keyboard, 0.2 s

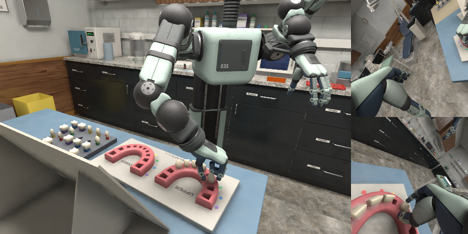R 99 344 422, 4 100 0, 100 -4 -1, 16, tips 13 19 104, 13 58 105, 5 38 54, -9 35 49. L 354 165 541, 0 100 0, -20 0 98, 81, tips 13 10 103, 18 -89 104, 3 -89 105, -11 -90 102. Base. Camera 395, 1 39 92, 100 -2 0

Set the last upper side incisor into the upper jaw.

R> r2 z2 middle 0 0 3 ring 0 -1 2
